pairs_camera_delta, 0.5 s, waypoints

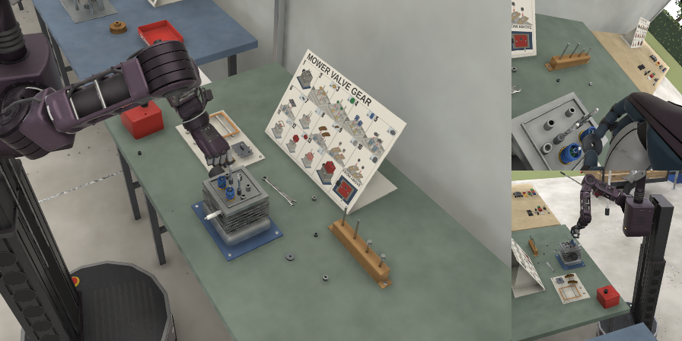R -92 -17 1258, -1 68 73, 75 49 -44, 9, tips 15 23 91, 15 53 92, 5 38 53, -9 35 48, -18 34 43. Base. Camera 1080, 1 -71 -70

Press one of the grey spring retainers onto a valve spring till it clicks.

position x=+7 y=+30 z=+17 rotation rx=-0.4 ry=+3.0 rz=+2.4 grip=-9 thumb thumb_x=-1 thumb_y=+3 thumb_z=-2 index index_x=+1 index_y=-5 index_z=-2 middle middle_x=+0 middle_y=+0 middle_z=+1 ring ring_x=+0 ring_y=+1 ring_z=-1 little little_x=+0 little_y=+1 little_z=-1 | base forward=+0 left=+0 turn_left=+0.0
